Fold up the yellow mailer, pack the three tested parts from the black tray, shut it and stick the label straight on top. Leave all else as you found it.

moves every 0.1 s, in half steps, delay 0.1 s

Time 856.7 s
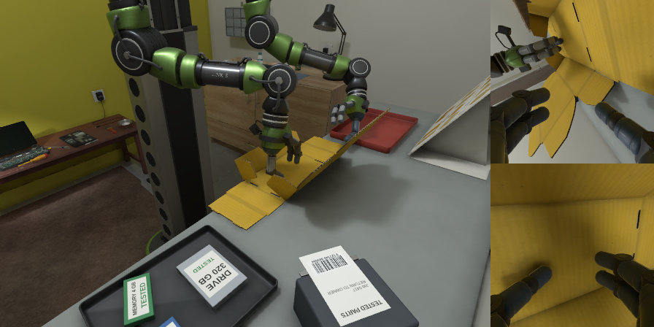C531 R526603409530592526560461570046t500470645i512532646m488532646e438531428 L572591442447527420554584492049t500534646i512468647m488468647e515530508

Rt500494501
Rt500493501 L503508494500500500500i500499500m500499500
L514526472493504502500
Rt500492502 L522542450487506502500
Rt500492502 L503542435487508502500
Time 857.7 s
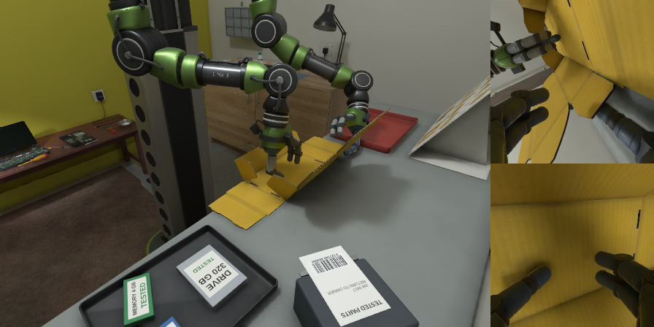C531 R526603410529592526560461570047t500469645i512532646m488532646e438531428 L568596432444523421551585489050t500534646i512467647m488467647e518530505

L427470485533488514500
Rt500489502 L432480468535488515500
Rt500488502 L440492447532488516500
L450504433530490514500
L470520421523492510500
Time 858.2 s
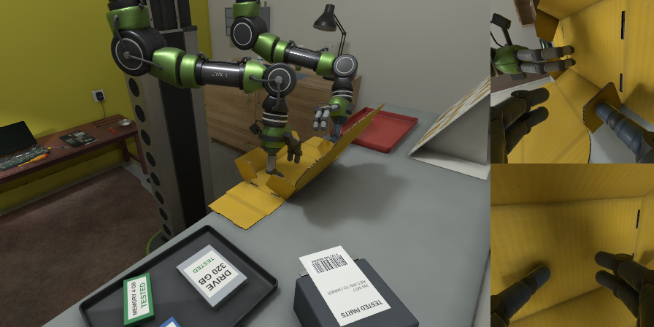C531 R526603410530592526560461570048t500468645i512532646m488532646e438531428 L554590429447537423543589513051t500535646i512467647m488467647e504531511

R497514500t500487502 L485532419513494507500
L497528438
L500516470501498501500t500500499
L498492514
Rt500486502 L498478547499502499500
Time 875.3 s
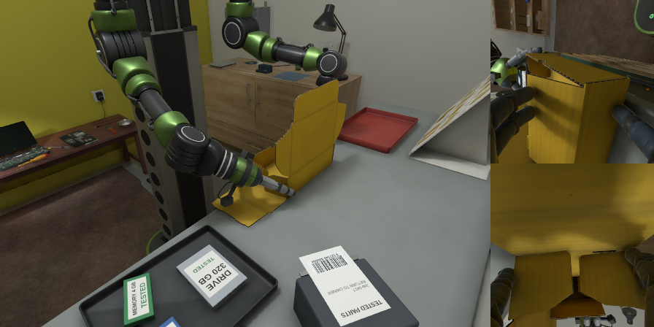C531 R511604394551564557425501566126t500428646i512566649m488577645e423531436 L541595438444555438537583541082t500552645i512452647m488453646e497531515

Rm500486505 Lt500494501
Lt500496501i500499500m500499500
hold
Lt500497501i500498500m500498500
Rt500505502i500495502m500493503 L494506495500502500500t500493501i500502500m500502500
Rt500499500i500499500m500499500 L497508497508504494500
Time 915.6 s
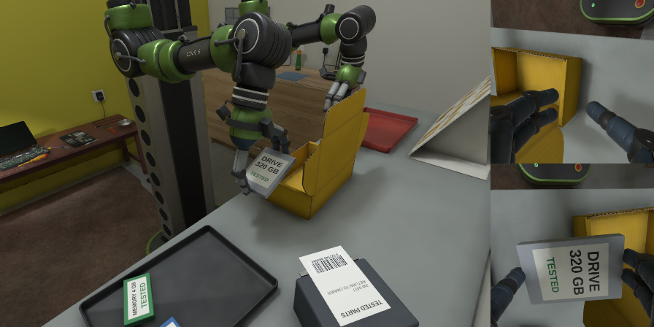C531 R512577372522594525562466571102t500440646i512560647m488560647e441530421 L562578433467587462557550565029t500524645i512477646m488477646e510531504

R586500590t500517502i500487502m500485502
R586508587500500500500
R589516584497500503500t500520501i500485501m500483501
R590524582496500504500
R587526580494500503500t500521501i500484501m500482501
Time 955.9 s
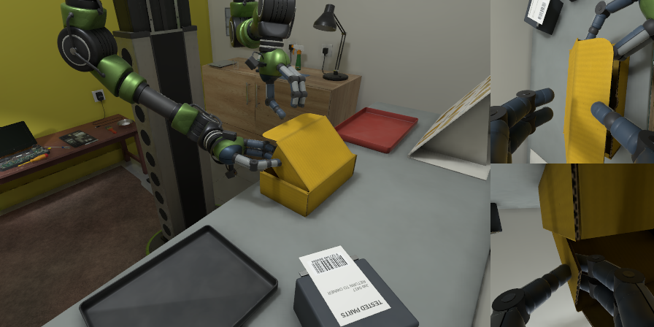C531 R516584386593507463537502593000t500492644i512506645m488506645e404528435 L525562408521572434444564552040t500529646i512472646m488472647e501531516

L501534490505502515500
L503524497
hold
L501508501
hold
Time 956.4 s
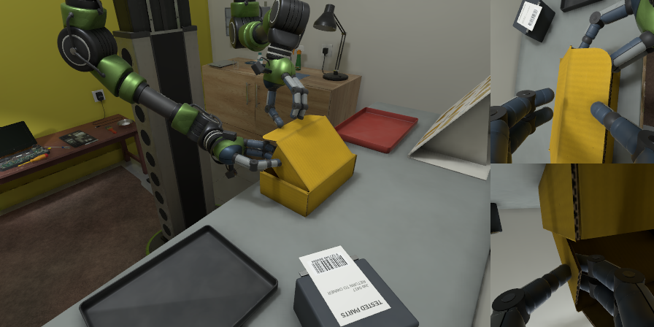C531 R516584386593507463537502593000t500492644i512506645m488506645e404528435 L525566407516575436440559554039t500529645i512472646m488472647e501531514

hold
Rt500518492i500473481m500490496
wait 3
L501504501
hold
hold
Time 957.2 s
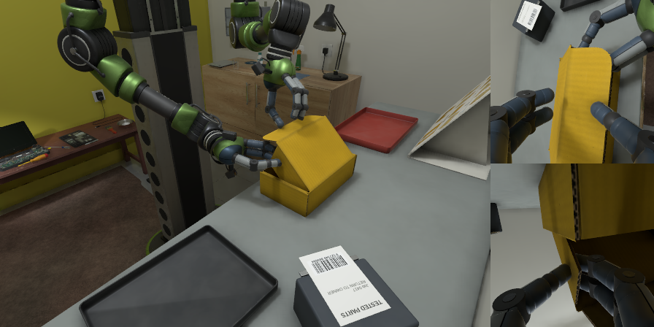C531 R516584386593507463537502593000t500492644i512506645m488506646e404528435 L525567407516575436440559554039t500529646i512472646m488472647e501531514

hold
Rt500514494i500480488m500493497
Rt500505498i500492496m500497499
Rt500499500i500501500m500501500
Rt500498500i500502500m500502500
Rt500497500i500503500m500503500
Rt500496500i500503500m500504500
Rt500491500i500509500m500508500
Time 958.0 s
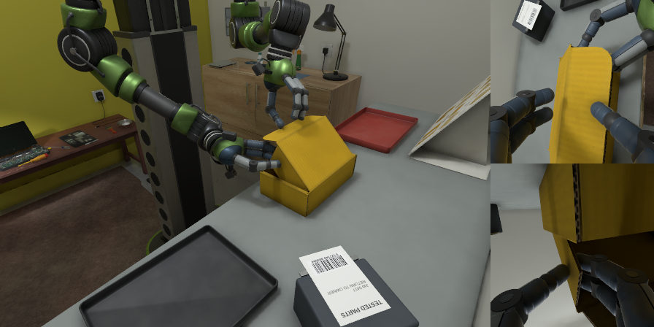C531 R516584386592508463537502593005t500488644i512510646m488510646e404528435 L525567407516575436440559554039t500529646i512472646m488472647e501531514

Rt500493501i500508500 Lt500501500
Rt500496501m500506501
Rt500499501
R496500502
R475500507m500501500
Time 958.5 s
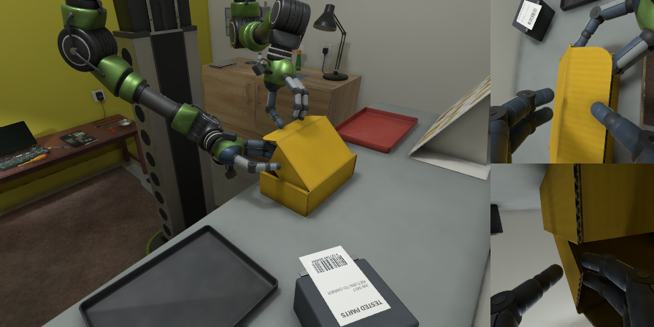C531 R516584386592508463537502593019t500481645i512518646m488517647e404528435 L525567407516575436440559554040t500529645i512472646m488472647e501531514

R448500512i500500501
R427500517
R424498512500502503500t500496500i500504500m500504500
R450498463502520513500t500492500i500507499m500507500
R486496406504542528500t500493500
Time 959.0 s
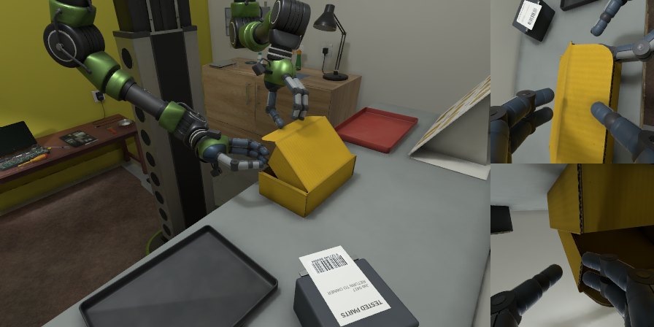C531 R504584387591510461539503592026t500478646i512521647m488521647e394525436 L525567407516575436441559554040t500529645i512472646m488472647e501531514

R511496361512560543500i500504500
R517502345521568554500m500502500
R515514354535568559500
R511524369547562562500
R511534396558554561500
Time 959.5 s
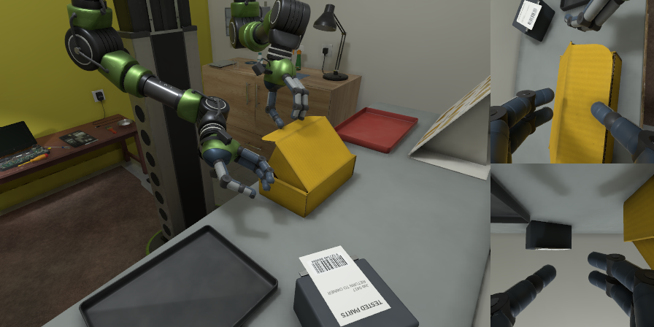C531 R505586357558545432572510568034t500474646i512525646m488525647e412530437 L525567407516575436440559554040t500529645i512472646m488472647e501531514

R515540421571544559500
R526542451579534553500
R538542473587522547500
R554536495594512537500
R565528508596502528500
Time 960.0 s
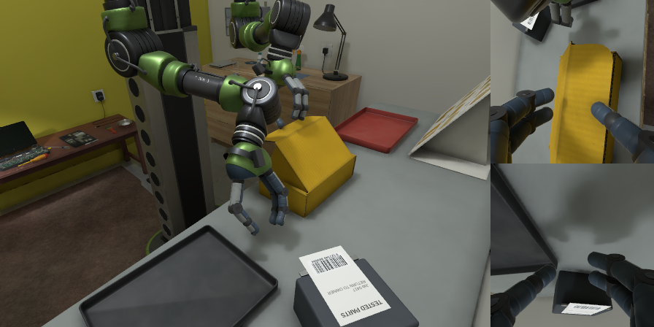C531 R510595347520590461583505555034t500474646i512525646m488525647e441530422 L525567407516575436440559554040t500529645i512472646m488472647e501531514

R576512518598492517500
R583496522598482506500 Lt500500501
R589472522596474493500
R589460524590470485500t500496500i500504500m500504500
R584470539563476485500t500488500i500512500m500512500 Lt500499500
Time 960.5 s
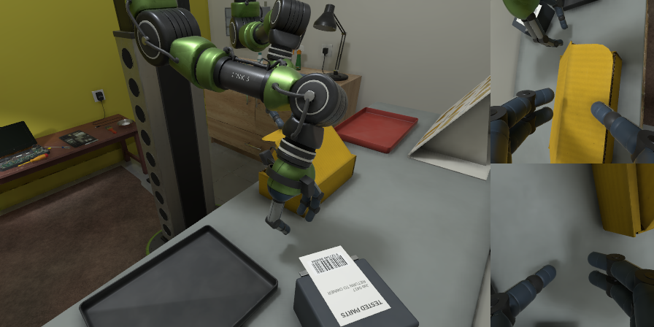C531 R525596351516596522578474557034t500474646i512525646m488525647e461521404 L525567407516575436440559554040t500529646i512472646m488472647e501531514

R578492558
R571514576513494495500 Lt500500499
R570524583
R570530583
R564532581
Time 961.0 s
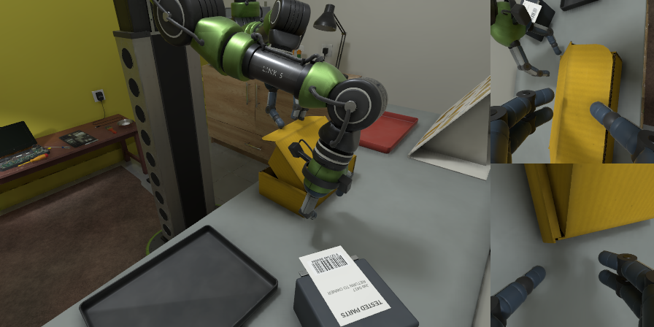C531 R542596366519588544571457556057t500462646i512537646m488537647e477509397 L525567407516575436441559554039t500528645i512472646m488472647e501531514

R537530569
R507524558
R489516536
R487508520
R493502507
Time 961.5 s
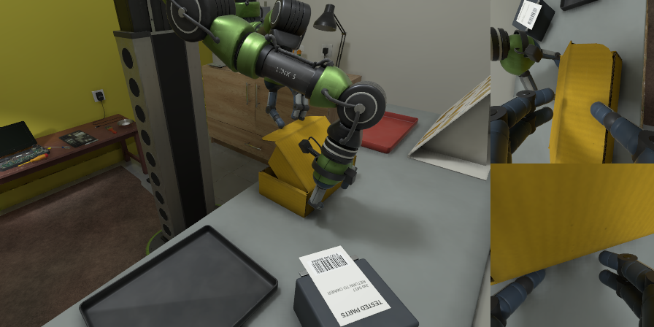C531 R546600376519588543571457556058t500462646i512537646m488537647e479510401 L525567407516575436440559554039t500529645i512472646m488472647e501531514

Lt500501501
hold
hold
hold
L499506501
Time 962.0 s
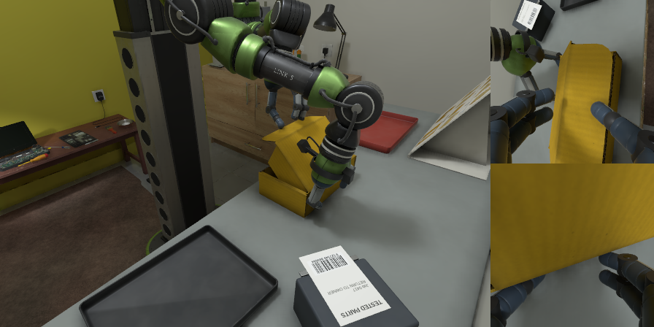C531 R546600376519588544571457556058t500462646i512537646m488537647e479510401 L525567407516575436440559554040t500529646i512472646m488472647e501531514

L503524503502504504500
L509544502503508506500
L514550499505508507500
L514542494506504505500
L514532491506502505500
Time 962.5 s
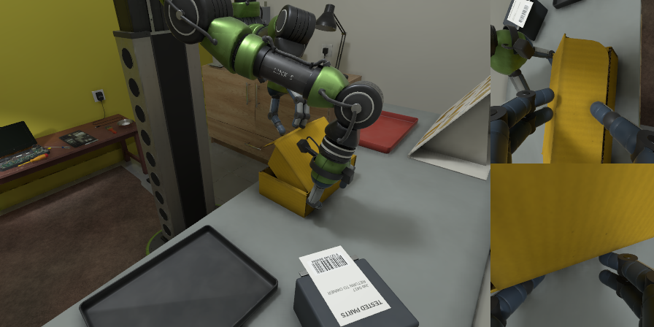C531 R546600376519588543571457556058t500462646i512537646m488537647e479510401 L527573406511577437440556558039t500528646i512472646m488472647e502531512

L512526490506500505500t500504499i500497500m500498500
L512522490500500500500t500505499
L514520488494500492500t500502500i500501500m500501500
L511516491485500484500t500499500i500502500m500501500
L507514493479500478500i500504500m500504500
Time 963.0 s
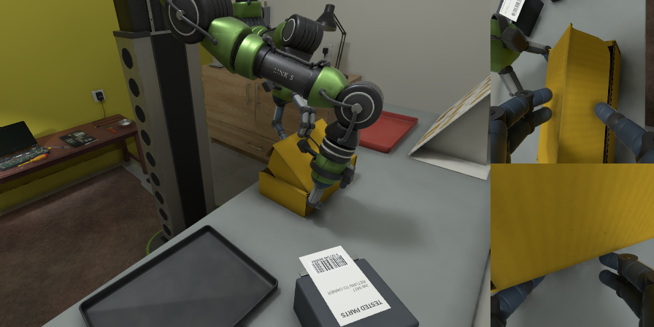C531 R546600376519588543571457556058t500462646i512537646m488537647e479510401 L530577404511576436441557558044t500532645i512472646m488472647e503531510

L503510497476500476500t500496500
L501512499476500476500t500498500i500501500m500502500
L496520504482500481500t500496499i500502499m500503499
L488530510490500488500m500502499
L484538515
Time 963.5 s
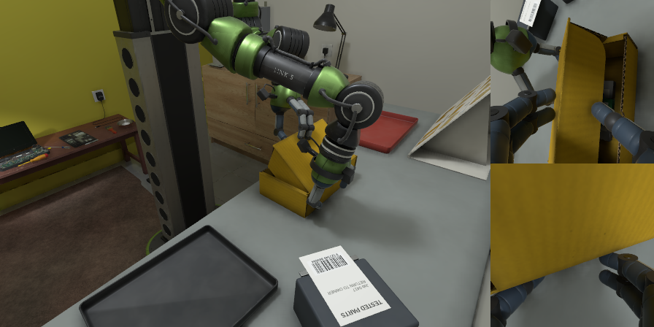C531 R546600376519588543571457556058t500462646i512537646m488537647e479510401 L530580404521565427450571549037t500528644i512475646m488474646e500531518

Ri500500501 L482540516500500500500t500497500i500503500m500504499
L486532512503500503500
hold
Li500501500
hold
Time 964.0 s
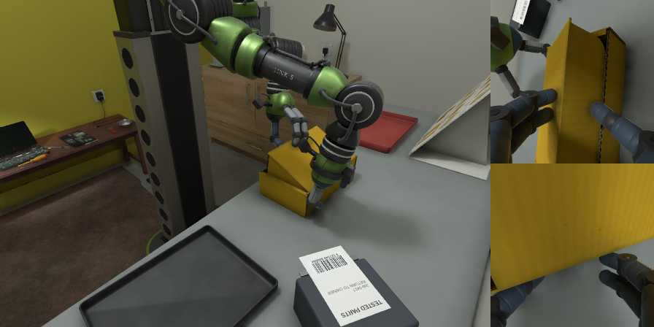C531 R546600376519588544571457556058t500462646i512537647m488537647e479510401 L528585406521565427450571549037t500529645i512476646m488473646e499531520

Ri500499500
Ri500499499
L499504501503500506500i500501500
L499504501510502512500
L499504501518502519500
L499506501522502523500
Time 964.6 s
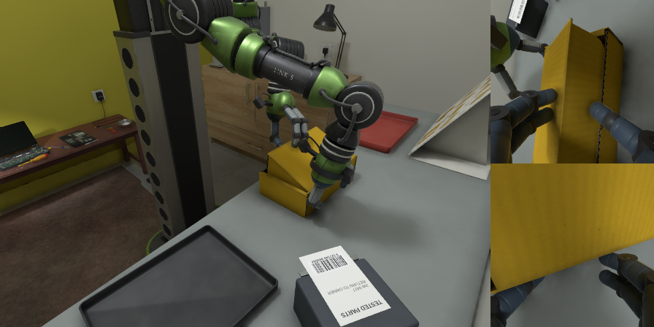C531 R546600376519588544571457556058t500462646i512537646m488537647e479510401 L528585406518568429448568551035t500527645i512476646m488474646e500531519

L497506500525500526500t500498500i500501500
L497506500525500526500t500502501i500497501m500499501
L496512504519500520500t500504501i500495501m500496501
L492526509510500509500
L491540510501500501500t500501500i500499500m500500501
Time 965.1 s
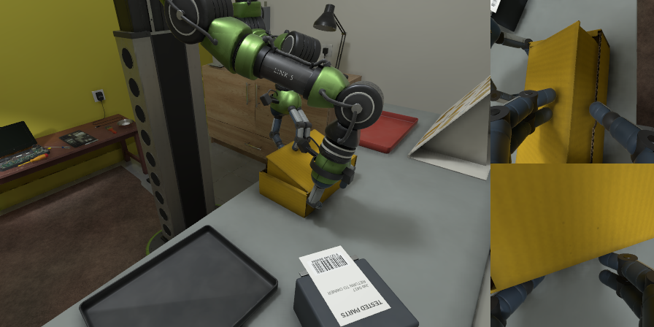C531 R546600376519588544571457556058t500462646i512537646m488537647e479510401 L527587407507580441439550561040t500529645i512473647m488469647e503531510

L490548507497500497500t500499500m500503500
L492548506496500496500t500498500i500502500m500502500
L494544503t500495499i500505499m500505499
Ri500500501 L497534503497500497500
Li500503499m500505499
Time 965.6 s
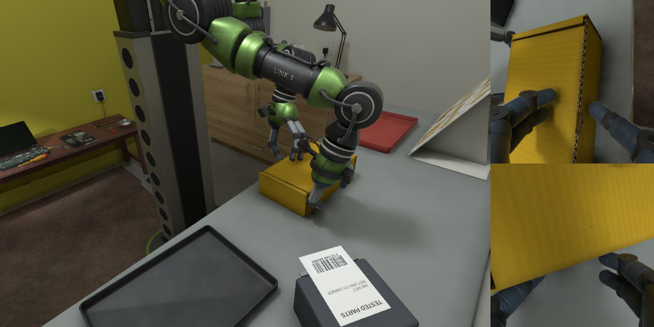C531 R546600376519588544571457556058t500462646i512537646m488537647e479510401 L526595407509579439440553560037t500526645i512476646m488469647e502531512

Lt500502501i500497501m500506501
Lt500503501m500508500
Lm500510500
Li500499500m500511500
R500498497i500500499 L499506501m500512500
R499476475 L495480506m500513500
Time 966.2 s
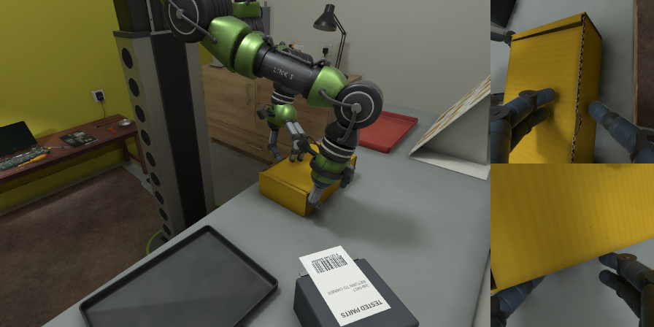C531 R546600376519588544571457556058t500462646i512537647m488537647e479510401 L526595407510577437441555559039t500527645i512474647m488468647e502531513

R496454451497504500500t500504500i500496500m500496500 L490450507m500513499
R488450443486522495500t500512500i500488500m500488500 L490416507m500513498
R474462454473542488500t500512500i500488500m500488500 L497400506500504500500t500496500i500504500m500507499
R465478468462556482500t500504499i500497499m500497499 L523422507495524490500t500488500i500512500m500505500
R461484472458564478500t500512497i500491498m500491498 L551458512488546481500i500512500
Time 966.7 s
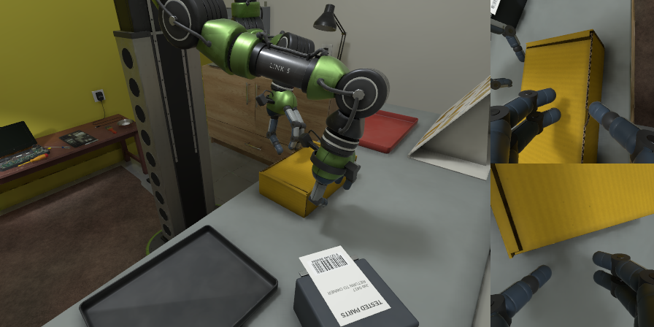C531 R544593367527591533577460549038t500472646i512527647m488527647e469517404 L526582408509578438441554560029t500525645i512476647m488482646e501531514

R462486473458566475500t500504499i500497499m500497499 L574486514485564472500t500495500i500506500m500504501
R463490472459568473500t500511497i500491498m500491498 L584500515486572471500m500500501
R466490472462568471500t500497501i500501501m500501501 L587502515490576469500t500495499i500504499m500504499
R466490469465566468500 L586502513494578471500t500497500i500503500m500502500
R465488470466566463500t500495502 L584502512497578470500t500496499i500504499m500505499
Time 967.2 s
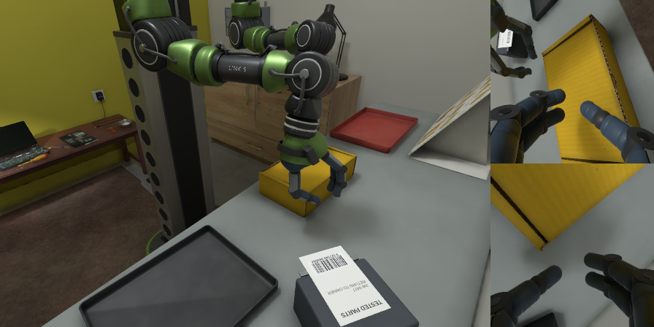C531 R537590361547587488587456523026t500479644i512522645m488522646e451527416 L540579410492572431482568572012t500515645i512486647m488486646e503531509

R465488470467564462500 L584500509502578472500t500501500i500500501m500499500
R465488470468564457500 L585500508506578476500t500501500i500499500m500499500
R465486470473564456500 L586498503510580477500t500501501i500499500
R466486469475564453500 L586498498513580480500
R468484470477562451500 L580498495516576482500
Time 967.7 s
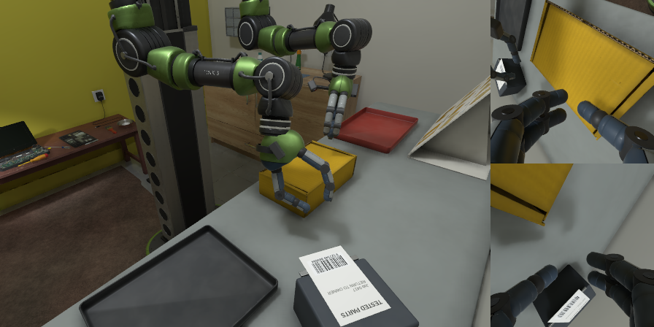C531 R531587354554568451578438499032t500475645i512524646m488524646e440530423 L556579412471575441529566569011t500515645i512487647m488487646e512530499

R470482470478560447500 L556498495514554488500
R470484470479560446500
R476494467483558444500
R483508465486556441500 L500500503500502497500
R494526468490554440500
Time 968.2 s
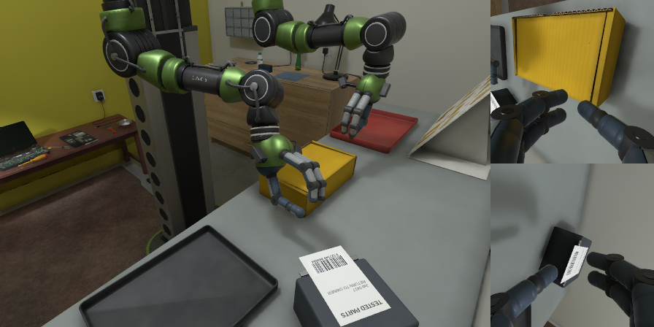C531 R525583346544537418542411482032t500475645i512524646m488524646e433531428 L566578411459582459557558558011t500515646i512487646m488487646e522526489

R503536470493550439500
R506530481497536456500 L500502500500500500500
R504518490499520475500
hold
hold
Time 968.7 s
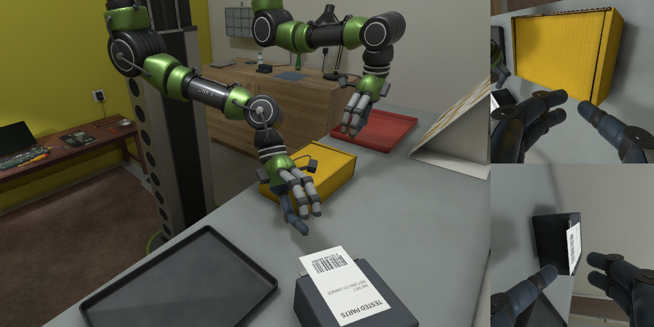C531 R525587341529522407508402480032t500475645i512524646m488524646e437531426 L567578411459582459558558558011t500515646i512487646m488487646e522526489

hold
hold
L499502501
R501504496t500502500i500497500m500497500
R513512468500502500500t500504499i500497499m500496499
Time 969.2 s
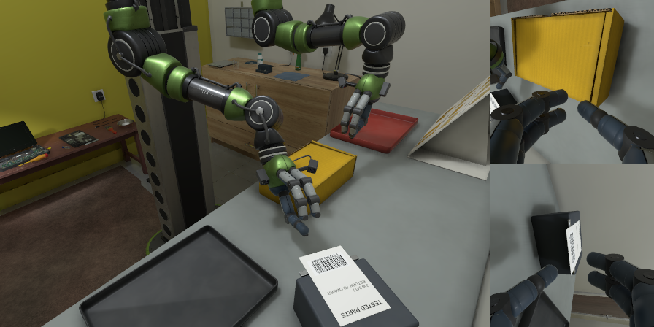C531 R525587341528521407506402480032t500475645i512524646m488524646e437531426 L566578411459582459558558558011t500515646i512487646m488487646e522526489

R523518440500504500500t500502500i500497500m500497500
R527520429t500504500i500496500m500496500
R521516438t500503501m500496501
R514512458t500504500i500496500m500496500
R506506473t500504500i500496500m500495500
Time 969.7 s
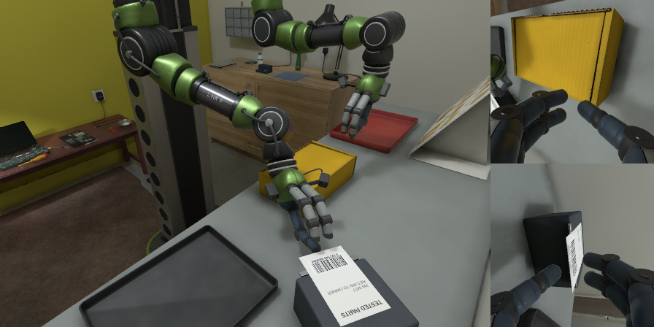C531 R529590330527521406506402480021t500480645i512519646m488518647e447528419 L567578411459582459558558558011t500515646i512487646m488487646e522526489

R502502486t500501500i500499500m500498500
Rt500507498i500496499m500494498
Rt500502500i500498500m500499500
Rt500504499i500497499m500497499
Rt500500501i500499501m500499501
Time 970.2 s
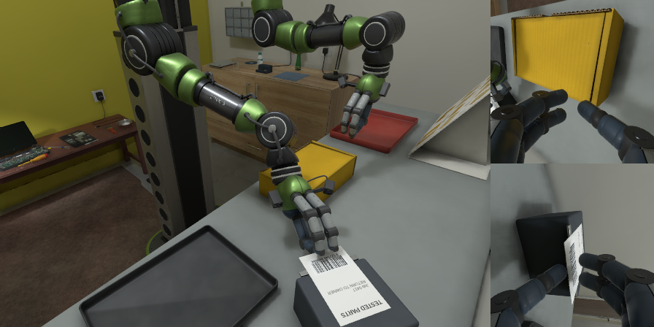C531 R529591327527522406506402479011t500486645i512515646m488514646e448528418 L566578411459582459558558558011t500515646i512487646m488487646e522526489

Rt500503501i500497501m500496501
Ri500497501
Rt500504500i500495500m500495500
Rt500505500i500495500m500494500
Rt500505500i500495500m500494500
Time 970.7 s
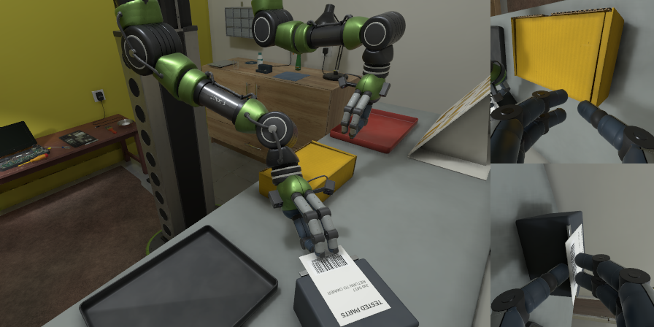C531 R529591327527522406506402479002t500490645i512510647m488508647e448528418 L567578411459582459558558558011t500515646i512487646m488487646e522526489

Rt500505500i500495500
Rt500505497i500496498m500495497
Rt500514492i500490494m500488493
Rt500522487i500484491m500481490
Rt500522486i500483491m500480489
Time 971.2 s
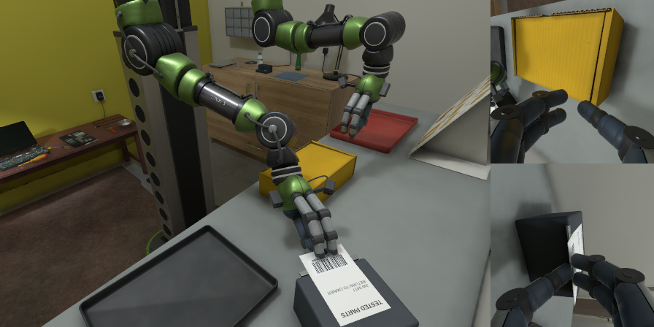C531 R530591327527522406506402479000t500494644i512506646m488506646e448528418 L567578411459582459558558558011t500515646i512487646m488487646e522526489

Rt500521487
hold
hold
R496490510
R492476520
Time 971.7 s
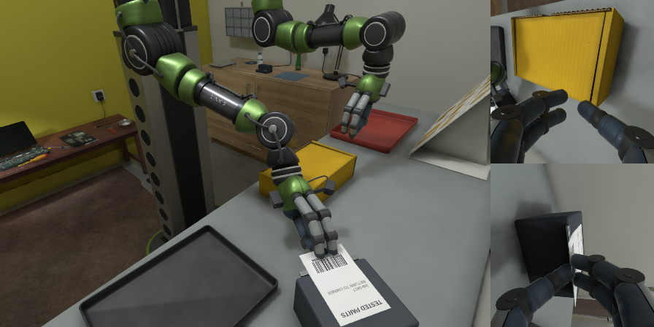C531 R530590327527521406506402480000t500494644i512506645m488506646e448528418 L567578411459582459558558558011t500515646i512487646m488487646e522526489

R489450539
R483426555
R479410573
R476412592499496499500t500519489i500482491
R482440611499486499500
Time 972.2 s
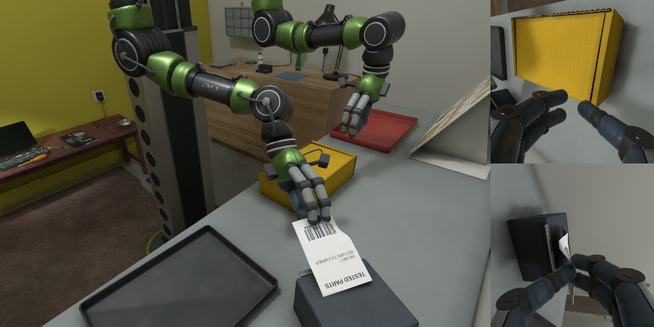C531 R527578336527522406506402479000t500495643i512507646m488505646e440530423 L566578411459582459558558558011t500515646i512487646m488487646e522526489

R491470628497478500500
R500494639499470501500
R503504644499466501500
R503508644500466500500
R503508644499464499500
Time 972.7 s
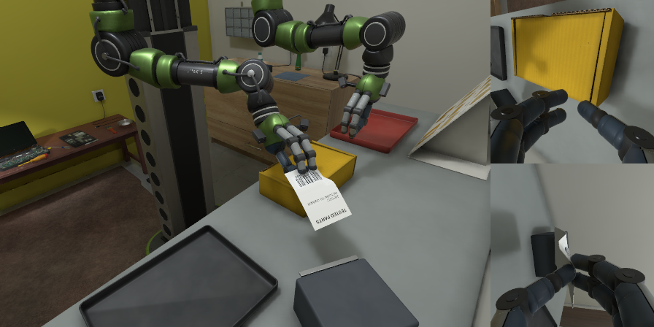C531 R527573363542522412510402481000t500495643i512507646m488505646e424531432 L567578411459582459558558558011t500515646i512487646m488487646e522526489

R503508644499464499500
R503508644499464499500
R503508644500464500500
R505508637500466500500
R504508599501476499500
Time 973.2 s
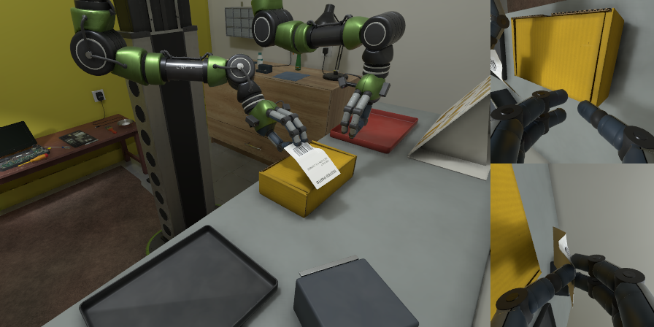C531 R529574392562521425514402484000t500495643i512507646m488505646e412530431 L567578411459582459558558558011t500515646i512487646m488487646e522526489

R502506557501486499500
R501504520
Rt500513493i500486493m500485492
Rt500512495i500487494m500486494
hold
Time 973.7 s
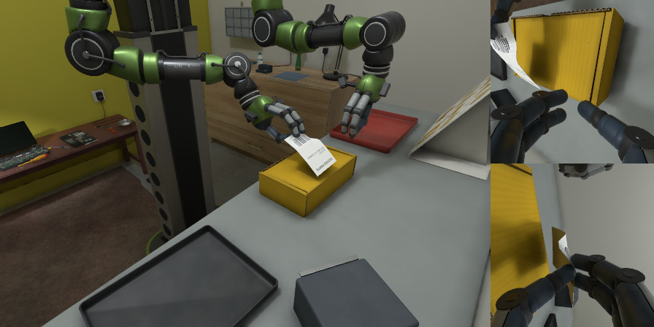C531 R530575402569521430515402485000t500495643i512506646m488505646e410530429 L567578411459582459558558558011t500515646i512487646m488487646e522526489

R499508501m500487494 L485502489
R497518503 L466504466
R499530504 L447504446
R497534506500498500500 L435504432
R495536506 L432506429
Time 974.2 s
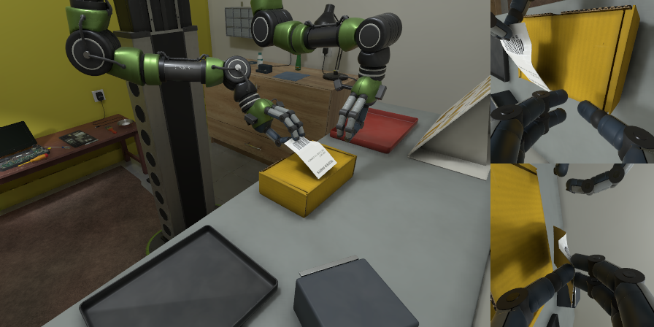C531 R530578402569521430515402485000t500494644i512507646m488505646e410530429 L560579404459582459558558558011t500515646i512487646m488487646e521526486

R490536507 L430512431
R489536509 L431518434
R491536510 L432524435
R492530509 L444522446
L463514466
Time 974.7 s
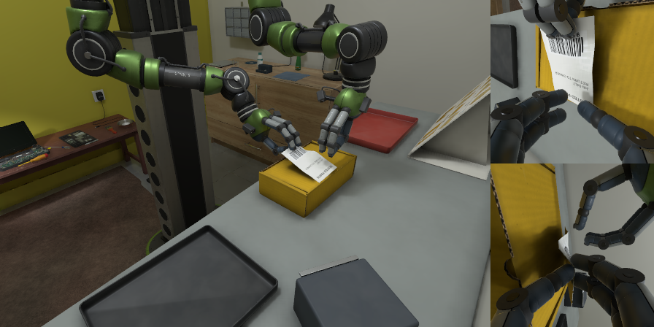C531 R528585404569521431515402485000t500494644i512507646m488505646e411530428 L546582390459582459558558558011t500515646i512487646m488487646e519524480

hold
hold
hold
hold
hold
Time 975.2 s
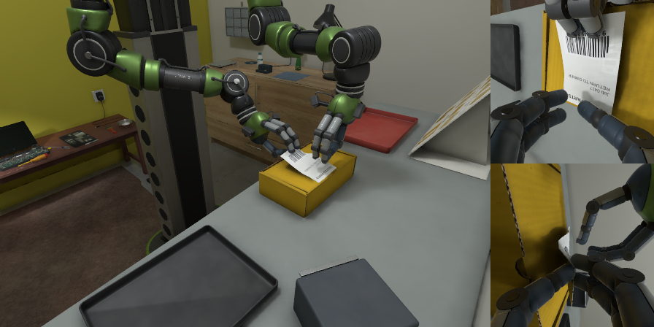C531 R528586404569522431515402485000t500494644i512507646m488505646e411530428 L544583389459582459558558558011t500515646i512487646m488487646e518524479

hold
hold
L499500501
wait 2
R496502507 L494508497
R495502512 L490514493
R493502510 L488520489
L490522491
L493528493
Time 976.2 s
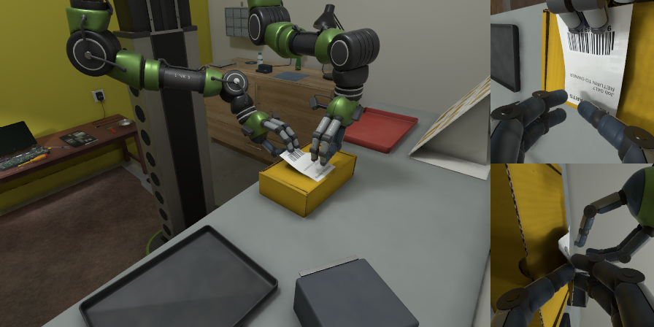C531 R527586405569522431515402485000t500494644i512507646m488505646e411530428 L543585387459582459558558558011t500515646i512487646m488487646e518524478

L496532499
L499526501
hold
Rt500514493m500485492 L500498503
R499500504t500516491i500485492m500483491 L496486504t500503501
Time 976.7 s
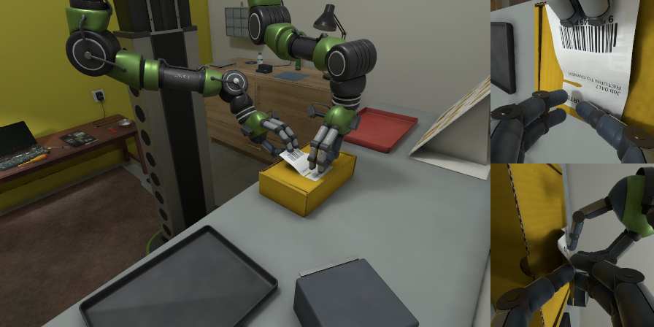C531 R527586405569522431515402485000t500494644i512506646m488505646e411530428 L542589387459582459558558558008t500512645i512487646m488487646e518523477

Rt500515492i500486493m500484491 L481484518
Rt500512494i500488494m500486493 L469488531
L469506531
L478520521
R499502501 L490522507
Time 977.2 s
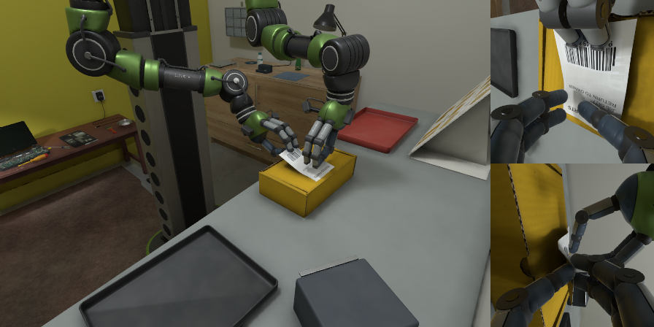C531 R527586405569522431515402485000t500494644i512506646m488505646e411530428 L538587391460582459558558558011t500515646i512487646m488487646e515526482

Rt500509496i500490496m500490495
Rt500503499i500497499m500496499 Lt500501500
Rt500499500i500501500m500501500 L499506501
Rt500498500i500502500m500502500 Lt500503501
Rt500497500i500504500m500503499
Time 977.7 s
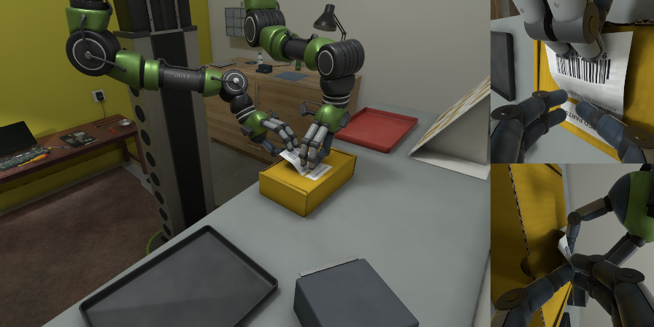C531 R527586405569522431515402485000t500493644i512507646m488507647e411530428 L538589391459582459558558558008t500512644i512487646m488487646e515526482

Rt500496500i500505500m500504500 L499504501t500504502
Rt500490501i500507500m500509500
Rt500488501i500506500 Lt500505502
Rt500489501
Rt500492501 Lt500506502
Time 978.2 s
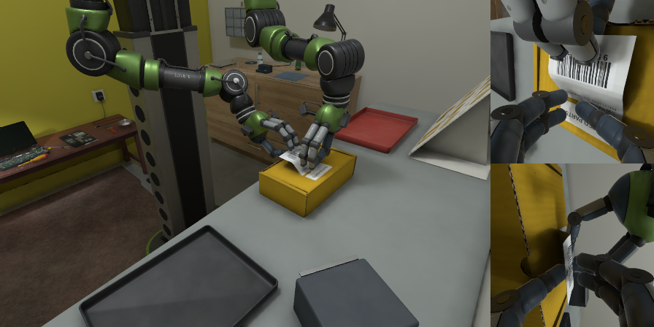C531 R527586405569521431515402485013t500484645i512515646m488515646e411530428 L538589391459582459558558558008t500512645i512487646m488487646e515526482

Rt500492501
Lt500506502
R496506502t500493502i500501501 Lt500507502
R485508513
R469508528 Lt500507503
